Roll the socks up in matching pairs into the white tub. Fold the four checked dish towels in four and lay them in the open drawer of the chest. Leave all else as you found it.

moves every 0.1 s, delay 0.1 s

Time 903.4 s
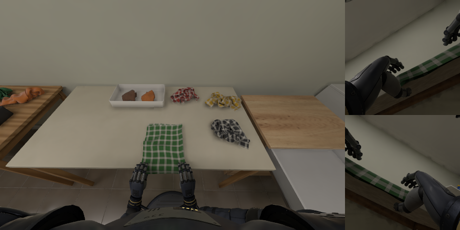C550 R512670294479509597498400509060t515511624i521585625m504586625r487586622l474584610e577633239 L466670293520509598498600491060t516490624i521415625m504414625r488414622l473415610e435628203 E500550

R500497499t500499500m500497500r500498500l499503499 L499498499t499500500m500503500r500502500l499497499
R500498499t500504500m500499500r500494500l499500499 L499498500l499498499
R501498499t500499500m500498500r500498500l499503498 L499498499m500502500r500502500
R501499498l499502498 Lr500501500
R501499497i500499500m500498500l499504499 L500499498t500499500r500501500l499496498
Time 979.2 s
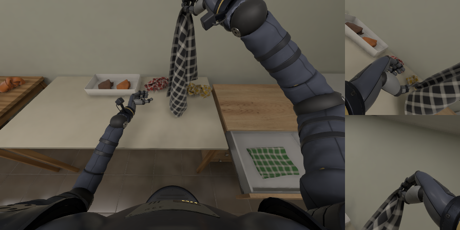C552 R513522380452551572472414542000t516547621i520559626m504555624r487552622l472554609e604561303 L468616372583517553554500416042t514482624i521424625m504424625r487424622l472422609e417627252 E500552

L515517516501506499500
L514514515501505499500
L515512513
L516510511
L517507510500500500500
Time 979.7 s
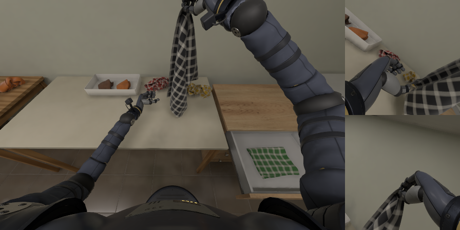C552 R513522380452551572472414542000t516547621i520559626m504555624r487552622l472554609e604561303 L476623379587515547548500412043t515482624i521424625m504424625r487423622l472421609e416624260 E500552

L518506509
L517505507
L514504506
L508502504
L503500501
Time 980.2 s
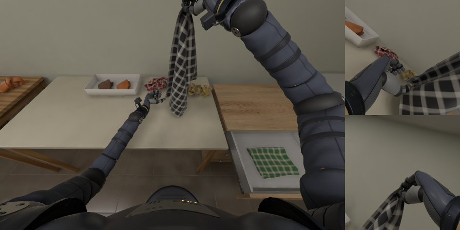C552 R513522380452551572472414542000t516547621i520559626m504555624r487552622l472554609e604561303 L484626383587515547548500412043t515482624i521424625m504424625r487423622l472421609e425625265 E500552

hold
hold
hold
hold
hold
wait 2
